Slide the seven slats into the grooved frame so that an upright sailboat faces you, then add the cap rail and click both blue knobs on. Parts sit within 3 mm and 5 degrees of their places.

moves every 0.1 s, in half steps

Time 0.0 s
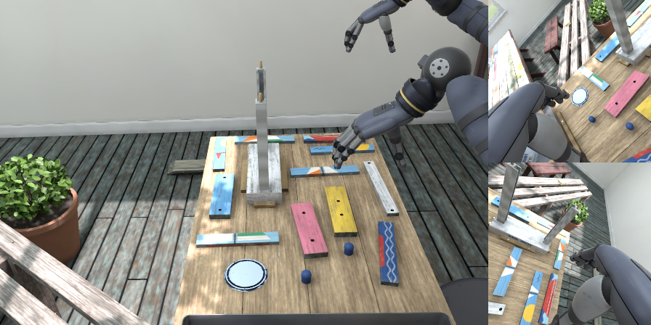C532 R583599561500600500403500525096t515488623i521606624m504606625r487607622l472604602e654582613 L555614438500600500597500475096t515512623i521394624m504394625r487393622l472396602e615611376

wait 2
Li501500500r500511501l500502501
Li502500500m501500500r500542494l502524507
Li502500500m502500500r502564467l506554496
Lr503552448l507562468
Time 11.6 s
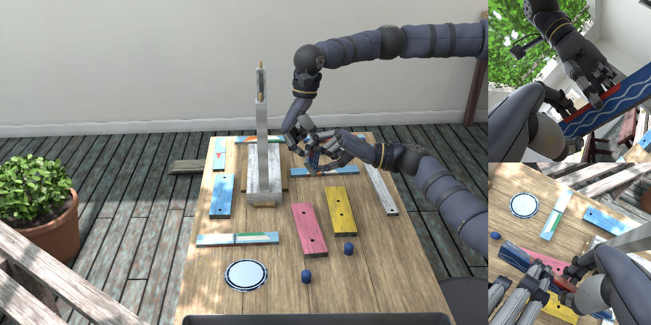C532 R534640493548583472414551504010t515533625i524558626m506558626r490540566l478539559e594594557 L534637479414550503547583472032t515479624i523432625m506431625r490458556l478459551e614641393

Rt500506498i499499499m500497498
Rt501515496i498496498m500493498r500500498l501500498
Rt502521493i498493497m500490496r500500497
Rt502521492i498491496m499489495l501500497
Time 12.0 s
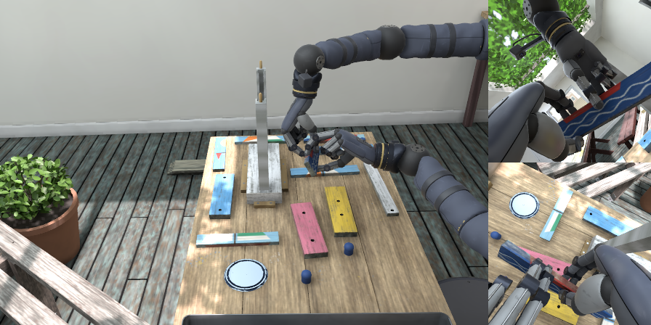C532 R534640493548583472414551504007t515535624i523557625m507557625r490540564l479539558e594594557 L534637479414550503547583472032t515479624i523432625m506431625r490458556l478459551e614641393

Rt502520493r500500497 Lt502478495i499510498m499510497r500499500
Rr500500497l501500498 Lt501493499i500503499m500503499
Rl500500498 Lt500501500i500499500m500499500r500501500
Rr500500497l500500498 L503498500t500502500i500498500m500498500r500501500
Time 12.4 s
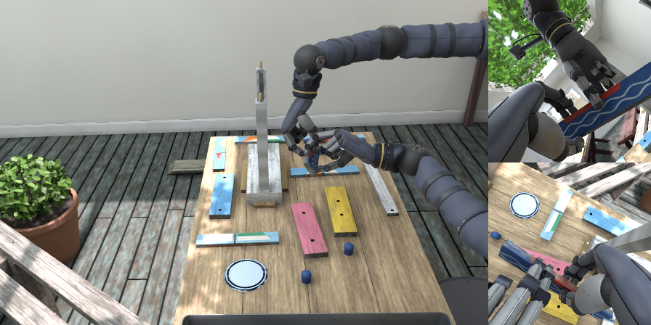C532 R534640493548583472414551504007t515535624i523557625m506557625r490540561l479540555e594594557 L534637479414550503547583472035t515481625i524430626m506430626r490458556l478459551e614641393

L508496499t500503500i500497500m500497500
Rm500489495r500501497l500501498 L527484498t500504500i500496500m500496500
R502496501 L547472499t500510500i500488500m500488500r500500503l500500503
R500480513502500504500e502482514 L558466498i500487500m500487500r500501504l500501503e507500495
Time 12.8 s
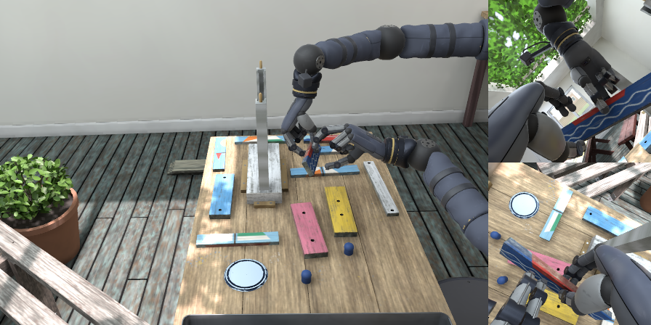C532 R534639493548583472414551504007t515535624i523557625m506557625r490541558l478540553e594594557 L541633479414550504547583472050t515487625i524422626m506421626r490459558l478459552e615641392

R500458528505498509500i499491497r500501498l500501498 L555468498r500501508l501502506e505494491
R497432549507498516500 L537480499e502494494
R494414565509496520500 Ll500500503
R490408574511496522500t501519493r499501499 Lr500500502l500500502
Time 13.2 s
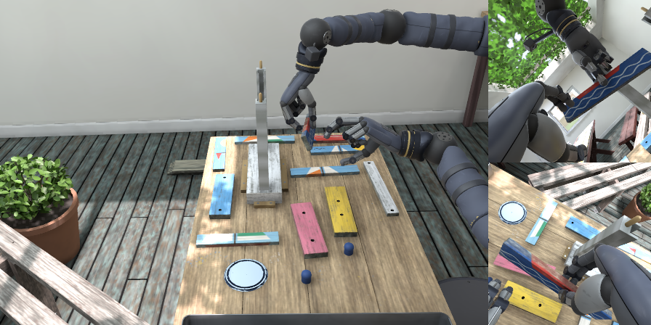C532 R532625504537590478408539505007t515535624i524557625m506557625r490542556l478541551e596586566 L547630478414550503547583472062t515491625i524415626m506415626r490460565l478461558e616640391

R484410577512496523500
R472418580512496523500 Lr500500501
R459426583514496524500 Lr500500501l501500501
R447438586513496526500
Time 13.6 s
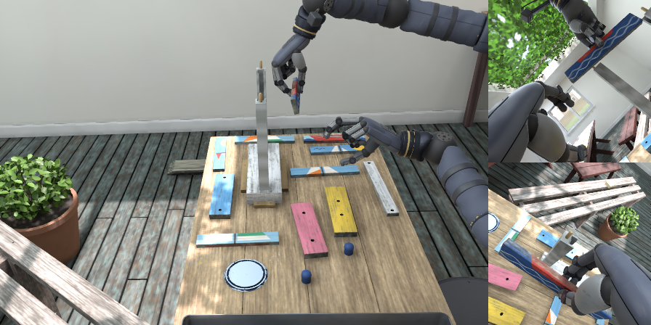C532 R525608522521597488403522506007t515535624i524557625m506557625r490542556l478541551e600578574 L547630478414550503547583472062t515492625i524415626m506415626r490460566l479461559e616640391

R438448584513496526500e512472514
R431460583514498524500
R427470578512498523500
R438480561511498519500
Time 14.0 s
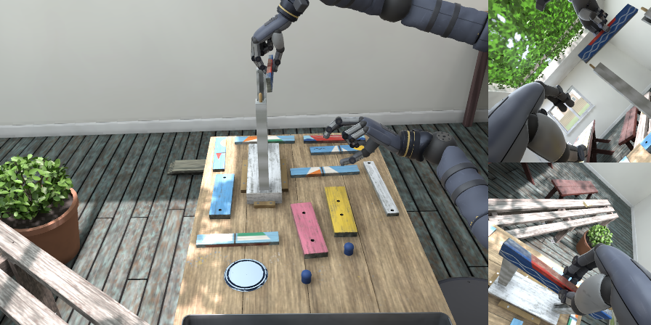C532 R510600539505600497400505505007t515535624i524557625m506557625r490542556l478541551e601574575 L547630478414550503547583472062t515492625i524415626m506415626r490460566l479461559e616640391

R456488542507498513500
R478494521
hold
hold
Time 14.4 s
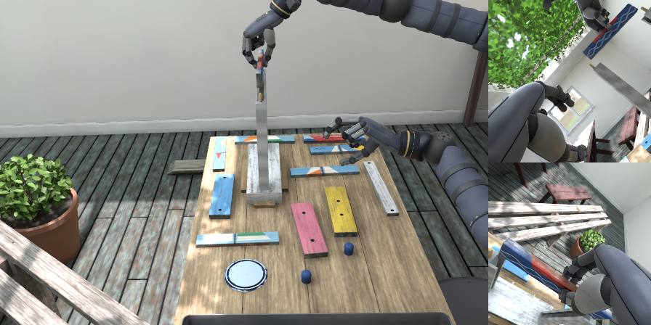C532 R505599543500600500400500504007t515535624i524557625m506557625r490542556l478541551e600573574 L547630478414550503547583472062t515492625i524415626m506415626r490460566l479461559e616640391

R500500500502500501500
R500500500
hold
Ri498492497m499488494r500501500 Lt500497500i500503500m500503500
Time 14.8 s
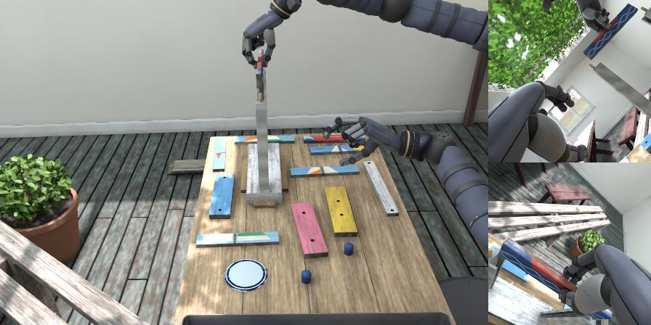C532 R505599544500600500400500504007t515535624i524557625m506557625r490542556l478541551e600574574 L547630478414550503547583472062t515492625i524415626m506415626r490460566l479461559e616640391

R500506500502498501500 Lt501494500m500503499r500500499
R500516497502496501500 L500498497t500497500m500503500r500501500
R498528499503496500500 L498498483501498493500t500493499i500503499m500504499r500500499
R498534499504496501500 L496498463501496486500t500501500i500501500m500501500r500500501
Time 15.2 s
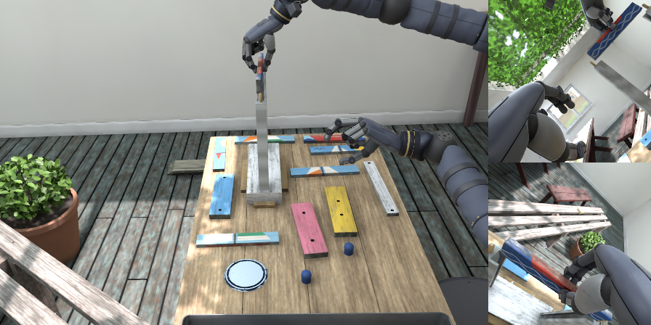C532 R505603543500600502400500502007t515535624i523557625m506556625r490543556l478541551e600575575 L547629476415553503551582473051t515485624i524419625m506419625r490460566l479461559e616639390

R500544500 L494496437503496477500
R501556498 L491496416502494468500e521442435
R501574498 L489494404503492464500e525428428
R500592500e501538518 L489494399503492461500
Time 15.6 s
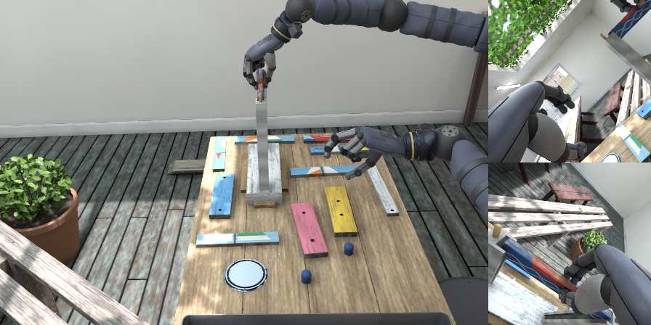C532 R505617543499600503400499501007t515535624i523557625m506556625r490543556l478541551e600581578 L545629458429571500569569477054t515488625i524419626m506419625r490460567l479461559e620629378

R499604502e502540517 L489496402503494461500
R499602502e498546512 L490496410503494464500
R500602500e501548508 L492498430503494471500
R500602500 L494498449501496480500
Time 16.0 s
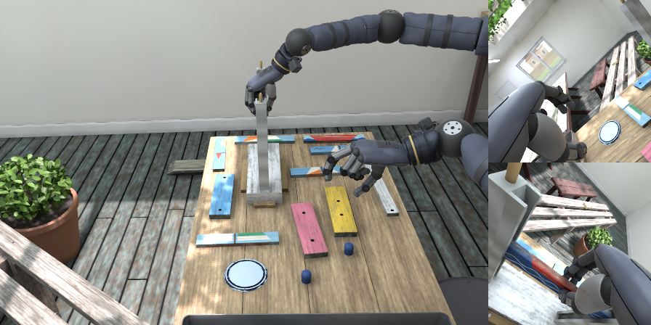C532 R505639543499600503400499501007t515535624i523557625m506556625r490543556l478541551e601591581 L544629441448585499584551481054t515488625i524419626m506419625r490460567l479461559e628615366

R497602500 L497500475500498490500
R497600500
R500602500
R500600500
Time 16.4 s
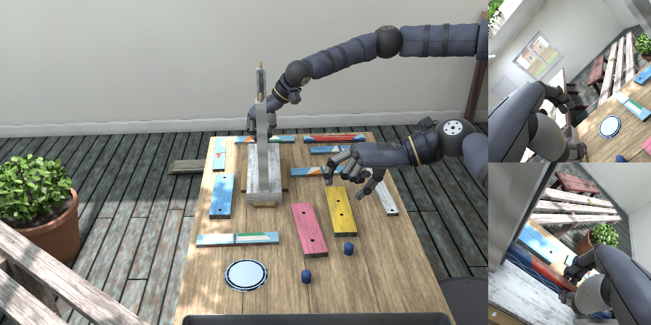C532 R505660543499600503400499501007t515535624i523557625m506556625r490543556l478541551e600602580 L544629439450587499585549482054t515488625i524419626m506419625r490460567l479461559e629614365

R500588500t500519493i499493498m499488494e498538486
R500570500
R500544500
R500522500
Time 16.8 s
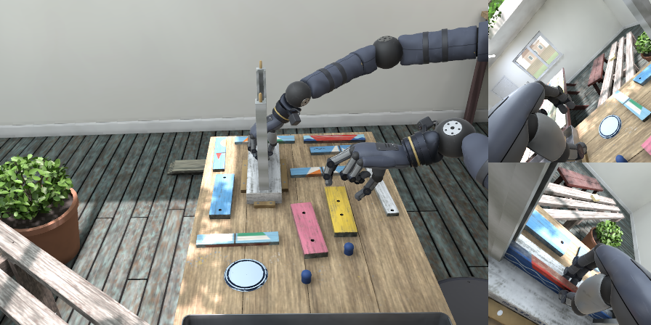C532 R505673543499600503400499501007t515535624i523557625m506556625r490543556l478541551e600609578 L544629439450587499585549482054t515488625i524419626m506419625r490460567l479461559e629613365

R498506499
R500506500
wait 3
L497500500
L496502499
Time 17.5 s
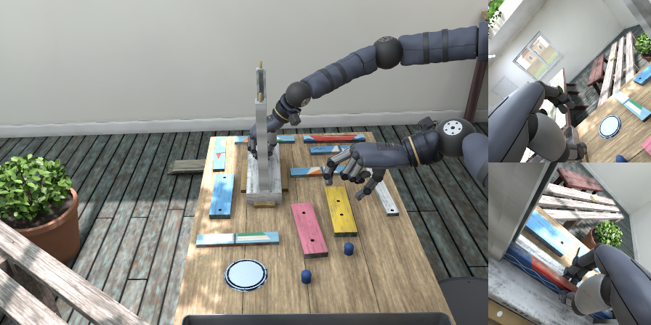C532 R505673543499600503400499501007t514535624i523557625m506556625r490543556l478541551e600609577 L544629439450586499585549482054t515488625i524419626m506419625r490460567l479461559e629613365

hold
L497502500
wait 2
R500504500t500510497i500497499m500494497
Rt500501500i500499500m500499500
R500502500t500499500i500502500m500501500
R500498500t500498500i500503500m500503500
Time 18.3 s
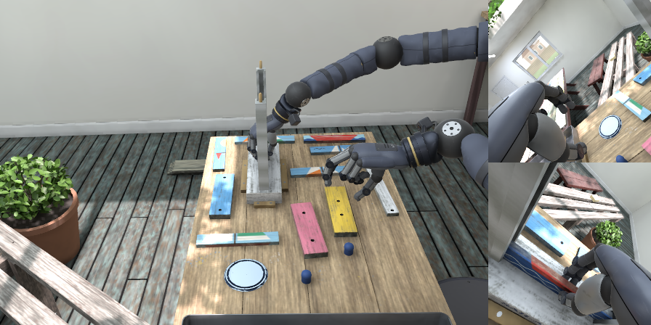C532 R505673543499600503400499501009t514533625i523557625m506557625r490543556l478541551e600609577 L544629439450587499585549482054t515488625i524419626m506419625r490460567l479461559e629613365

R500484500t500497500i500504500m500504500
R504466501t500493500i500508500m500509500r500499502l500499501
R519448502t501492499i500509500m500510500r500500504l500499504
R540436504t501494500m500508500r500499504l500499503
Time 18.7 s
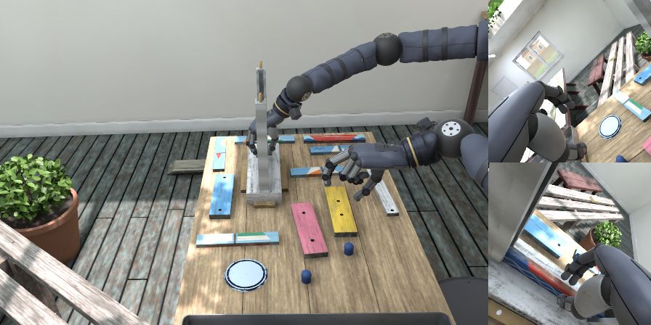C532 R506667543499600503400499501023t514527625i523565625m506565625r490542558l478541552e601606581 L544629438450587499585549482054t515488625i524419626m506419625r490460567l479461559e629613365

R571438508i500504500r501497504l501499505e532462575
R595446512r500498504l501499504e543464583
R608454512r500498504l501499504e550470581
R609454511t500501500r500500502e552474573
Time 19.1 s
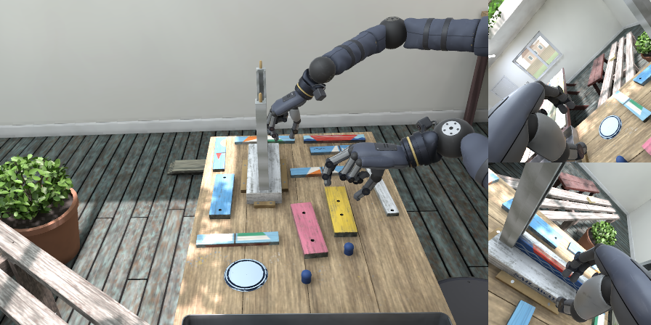C532 R524655545498600503400498501030t515524625i523569625m506569625r490540563l479539558e610599597 L544629439450586499585549482054t515488625i524419626m506419625r490460567l479461559e629613365

R609456511r500500502l500500502e554476567
R606452511e553474558
R608454512r500500502e557476553
R608454512e556480548
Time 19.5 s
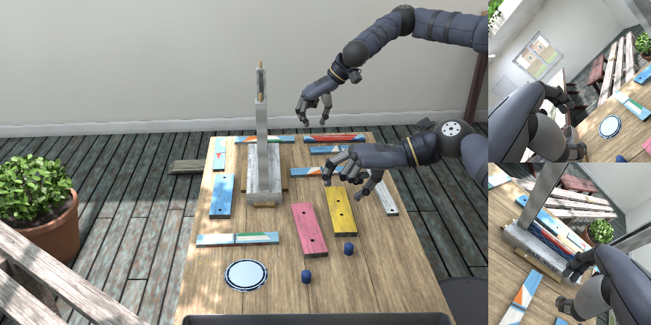C532 R547645547498600503400498501029t515524625i523569625m506569625r490540565l478539560e622594610 L544629438450587499585549482054t515488625i524419626m506419625r490460567l479461559e629613365

R606456511e556478542
R601458509
R581466508
R557476505
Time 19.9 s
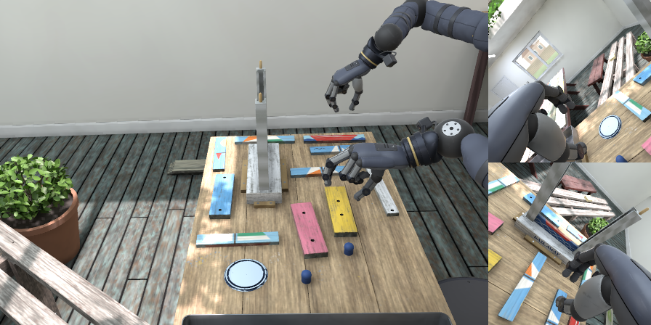C532 R565637549498600503400498501029t515524625i523569625m506569625r490540566l478539560e633590619 L544629439450587499585549482054t515488625i524419626m506419625r490460567l479461559e629613365

R529488503
R510496500
hold
hold
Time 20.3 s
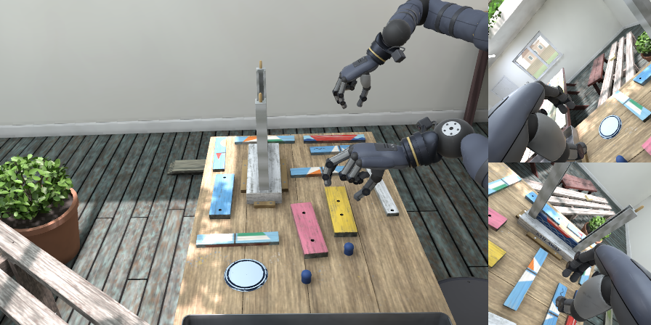C532 R571635550499600503400499501029t515524625i523569625m506569625r490540566l478539560e635590620 L544629439450587499585549482054t515488625i524419626m506419625r490460567l479461559e629613365

B501500499
B508500495
B522500486
B538499477
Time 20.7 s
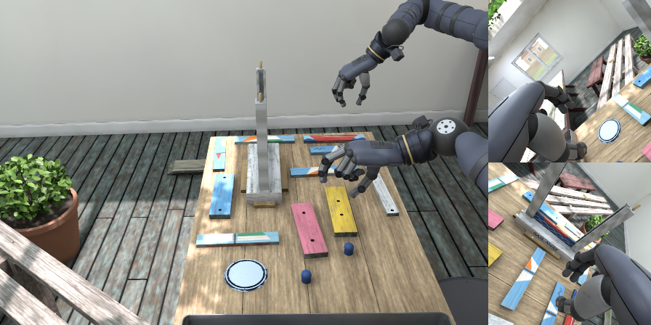C532 R570634552498600503400498503029t515524625i523569625m506569625r490540566l478539560e634590621 L540628442449586500584550480054t515488625i524419626m506419625r490460567l479461559e622613367

R489506504 L488506506 B550499472
B557499468
R497502503 B558499466
B554499466
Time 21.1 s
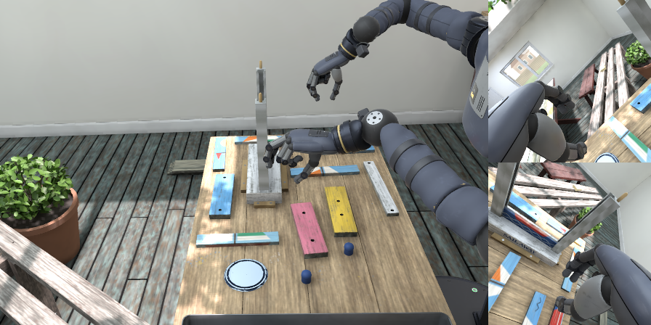C532 R552635567500600503401499512029t515524625i523569625m506569625r490540566l478539560e625590629 L511630460450587505583549472054t515488625i524419626m506419625r490460567l479461559e588614377

B544499472
B532500479
R504498498 B516500489
R505496494 L508496493
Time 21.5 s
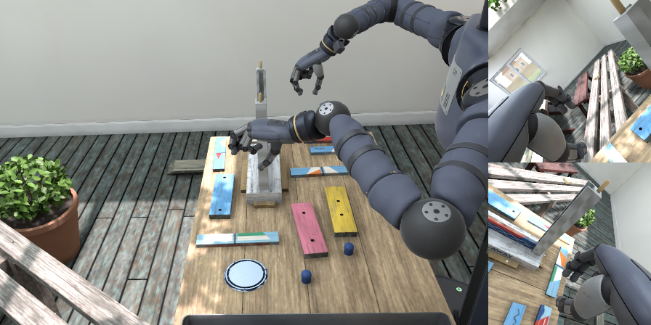C532 R542636578500600503402500519029t515524625i523569625m506569625r490540566l478539560e619590634 L495630473451587508581549467054t515488625i524419626m506419625r490460567l479461559e567614385

hold
hold
hold
hold
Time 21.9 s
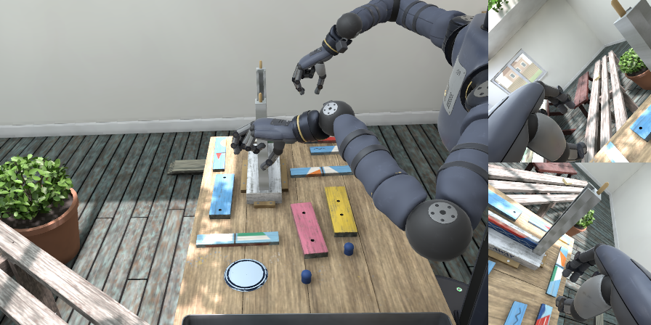C532 R544635577499600503402499519029t515524625i523569625m506569625r490540566l478539560e619590634 L497629472450586508580549467054t515488625i524419626m506419625r490460567l479461559e568613385

hold
hold
R486492512494506495500 L518510509497510497500
R462490526486512489500 L535526523492522494500
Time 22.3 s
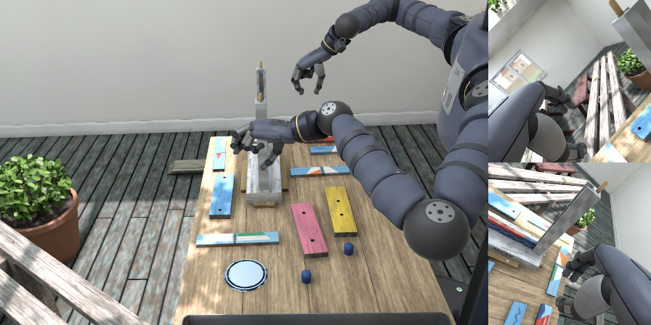C532 R542635578501600502402501520029t515524625i523569625m506569625r490540566l478539560e619590634 L498630473451587509580548464054t515488625i524419626m506419625r490460567l479461559e568613385

R434484544478520482500 L553544543489534488500
R421482554473526476500 L566554558486544486500
R430482549476524478500 L573558572485548483500
R448486536481518485500 L571554580487546484500
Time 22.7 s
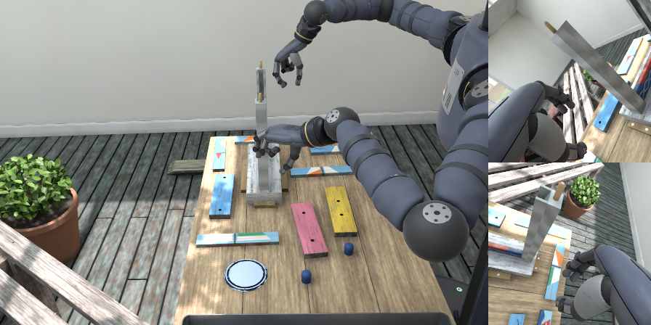C532 R528631587515597483408520534029t515524625i523569625m506569625r490540566l478539560e612589631 L511641485463592512569536438054t515488625i524419626m506419625r490460567l479461559e567615386

R474492520 L567548589487542487500
L561546593489538488500e451528561
L556542599489536488500
R502500501500500500500 L551538603490532490500
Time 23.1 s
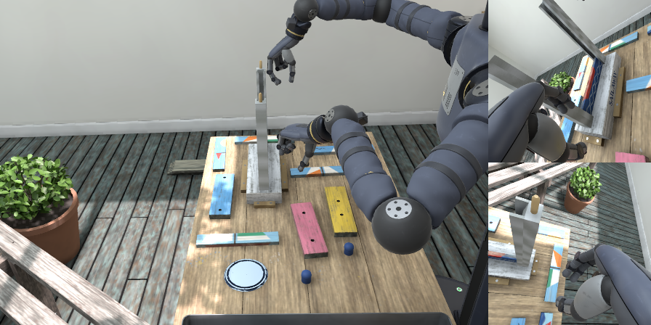C532 R525630589517596478410524536029t515524625i523569625m506569625r490540566l478539560e610589630 L525651504475596513551524417054t515488625i524419626m506419625r490460567l479461559e557621398

R500500500 L547536607490530490500
L546534609492528491500
L545530610492526491500
L544528612493524492500e465514611
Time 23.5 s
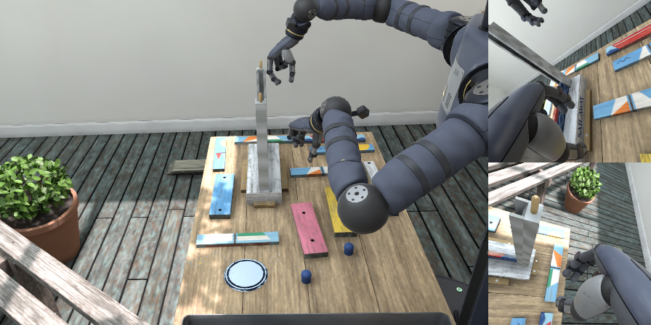C532 R525630589517596478410524536029t515524625i523569625m506569625r490540566l478539560e610589630 L534658524483598511536516408054t515488625i524419626m506419625r490460567l479461559e547628420

L540528614493524492500
L537526614494522495500
L537526614494520495500
L535524616495520493500
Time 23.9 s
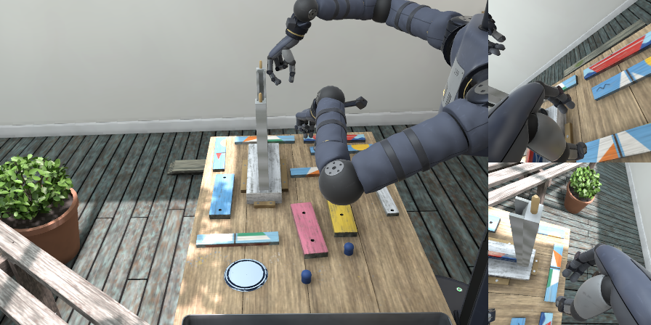C532 R525630589517596478410524536029t515524625i523569625m506569625r490540566l478539560e610589630 L544665552491599507519508402054t515488625i524419626m506419625r490460567l479461559e543630445

L534524614495520493500
L534522614495520493500
L535524616495520493500e520478619
L535526613495520493500e519452617
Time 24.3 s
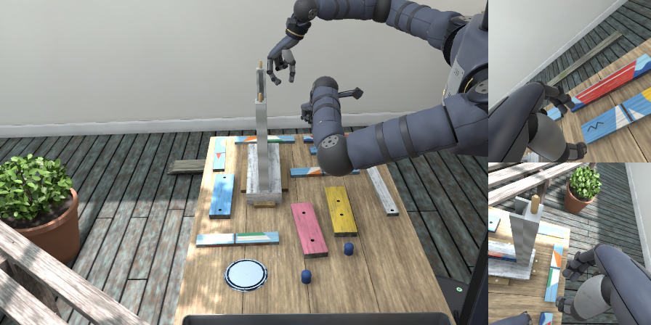C532 R525630589517596478410524536029t515524625i523569625m506569625r490540566l478539560e610589630 L552670576497600503504503400054t515488625i524419626m506419625r490460567l479461559e546628471

L528534602497518495500e526456608
L521544583498514496500e540486591
L511546547
L504540514500502500500r500500499
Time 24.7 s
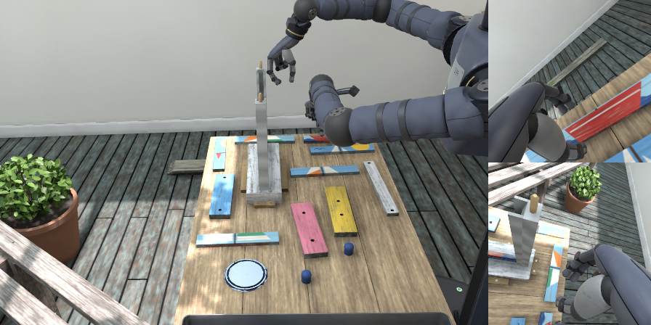C532 R525630589517596478410524536029t515524625i523569625m506569625r490540566l478539560e610589630 L557677593500600500493500400054t515488625i524419626m506419625r490460567l479461559e553623490

L497524497
hold
hold
hold
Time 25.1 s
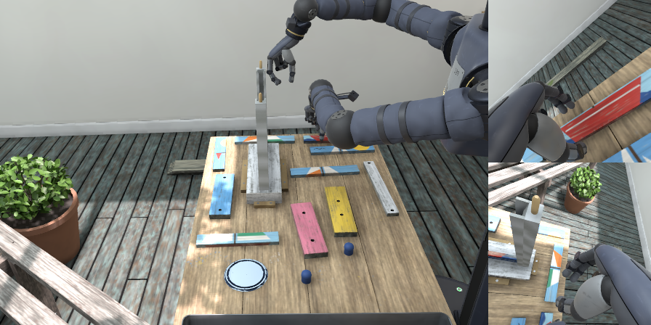C532 R525630589517596478410524536029t515524625i523569625m506569625r490540566l478539560e610589630 L557681593500600500493500400055t515488625i524419626m506419625r490460566l479461559e554625490

hold
L501500498
L501506498t500495500i500505500m500505500
L501518498
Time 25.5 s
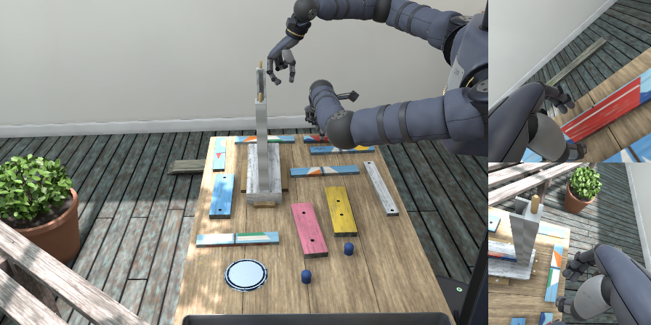C532 R525630589517596478410524536029t515524625i523569625m506569625r490540566l478539560e610589630 L557682593500600500493500400053t515488625i524419626m506419625r490460566l479461559e554625490

L500524500i500505500m500505500
L498524499t500496500i500506500m500505500
L498516499t500496500i500506500m500505500
L500508500501500498500t500496500i500506500m500505500
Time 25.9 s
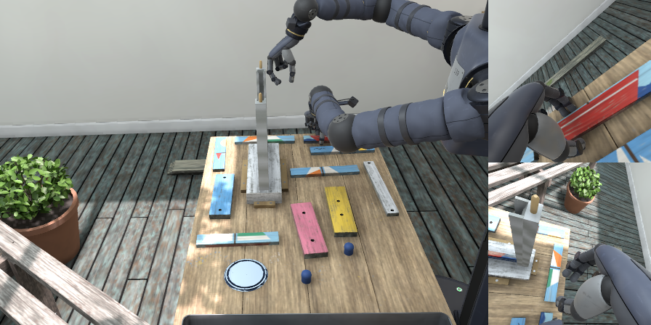C532 R525630589517596478410524536029t515524625i523569625m506569625r490540566l478539560e610589630 L557686593500600500493500400040t515482625i524427626m506427625r490460566l479461559e556628490

L500502500t500495500i500506500m500505500
Lt500495500i500506500m500505500
Lt500499500i500501500m500505500
Lt500493499i499504499m500502499
Lt501483496i499509497m500506497r500500498l500500498
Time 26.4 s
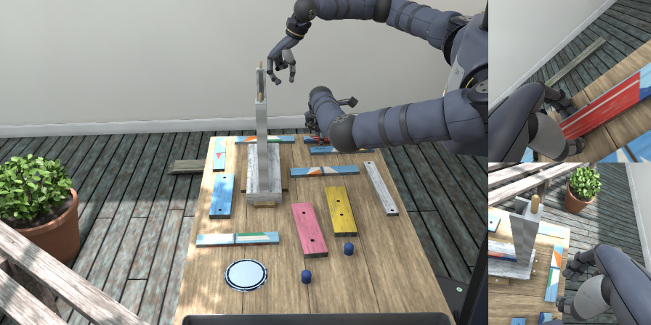C532 R525630589517596478410524536029t515524625i523569625m506569625r490540566l478539560e610589630 L557686593500600500493500400035t515481625i524431626m506431626r490460566l479461559e556628490

Lt502472492i498513496m499510496r500500497
Lt503471491i498514496m499511496l501500497
L500494500t503471492i498515496m499512496r500500497
L500478500r500500497l501499498
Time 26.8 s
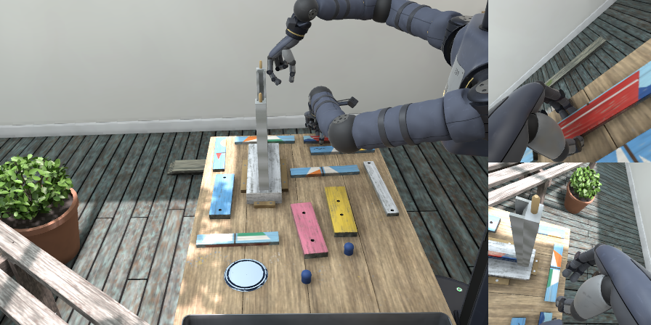C532 R525630589517596478410524536029t515524625i523569625m506569625r490540566l478539560e610589630 L557686593500600500493500400032t515479624i523431625m506431625r490460563l479461556e556628490

L497454495503498503500l500500498
L494432485506494505500r500500497l500500498
L485424465516486513500
L474430436528476520500r500499497l500499498
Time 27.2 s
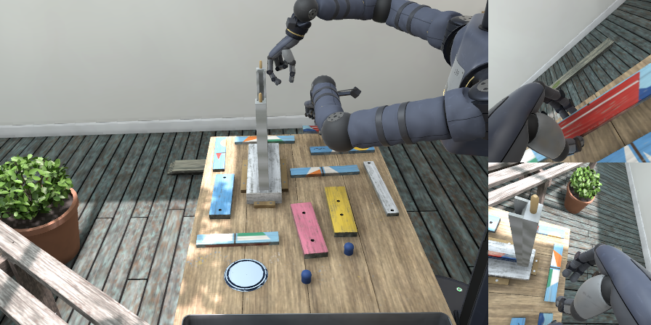C532 R525630589517596478410524536029t515524625i523569625m506569625r490540566l478539560e610589630 L555674590495600506498506400032t515479624i523432625m506432625r490460560l479460554e549624484

L465438416537470524500
L466440408543466527500
L466440408543464529500r500499498l500499498
L466440408542464528500
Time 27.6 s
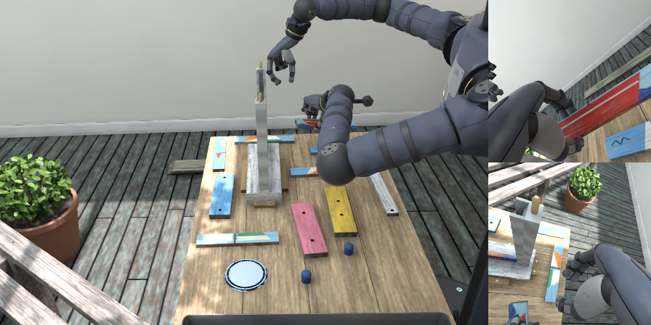C532 R525630589517596478410524536029t515524625i523569625m506569625r490540566l478539560e610589630 L547660573472591530517536408032t515479624i523432625m506432625r490459557l479459552e545632457

R503500493498502499500 L463440409542464528500e532564400
R509500476495506496500e493492497 L462442410543464529500r499498499e543562409
R514500450489512491500e486490492 L462444410542464531500e551560418
R523500426484516485500 L463446412540464530500e558556428
